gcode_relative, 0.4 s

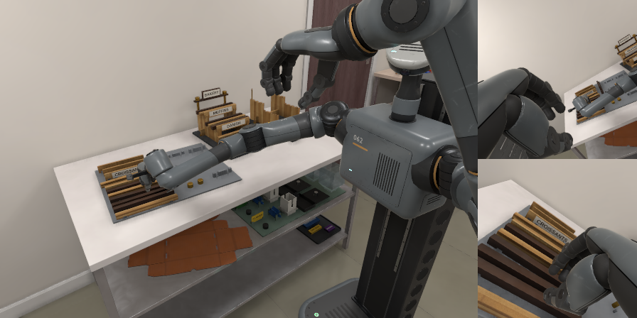R 708 -491 95, 7 -24 -97, 4 -97 25, 19, tips 17 29 124, 25 64 125, 6 65 124, -14 65 121. L 509 127 576, 5 -39 -92, -28 88 -39, 29, tips 17 -24 123, 26 -70 125, 6 -70 124, -15 -70 121. Base. Camera 802 540 728, -37 -80 -48, -90 43 -3

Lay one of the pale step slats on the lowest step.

T1 G91 G1 X9.2 Y20.1 Z-30.4 A-1.0 B0.3 C1.2 S18.7
T2 G91 G1 X0.0 Y0.0 Z0.0 A0.0 B0.0 C0.0 S29.1
